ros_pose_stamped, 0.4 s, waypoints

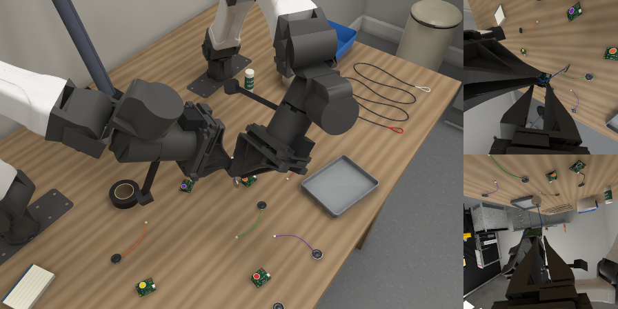R 341 -31 156, 35 82 -45, -92 38 -3, 12. L 368 -25 144, -8 -63 -77, 27 73 -62, 24. Camera 634 -379 692, -41 52 -75, 79 62 0
right_pose: {position: {x: 0.3414, y: -0.0311, z: 0.1556}, orientation: {x: -0.480, y: 0.702, z: 0.281, w: 0.444}}
right_gripper: {position: 0.0122}
left_pose: {position: {x: 0.3681, y: -0.0246, z: 0.1438}, orientation: {x: 0.142, y: 0.931, z: -0.336, w: 0.007}}
left_gripper: {position: 0.0235}

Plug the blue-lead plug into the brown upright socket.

right_pose: {position: {x: 0.3403, y: -0.0313, z: 0.1546}, orientation: {x: -0.480, y: 0.704, z: 0.282, w: 0.442}}
right_gripper: {position: 0.0179}
left_pose: {position: {x: 0.3681, y: -0.0247, z: 0.1439}, orientation: {x: 0.142, y: 0.931, z: -0.336, w: 0.007}}
left_gripper: {position: 0.0135}
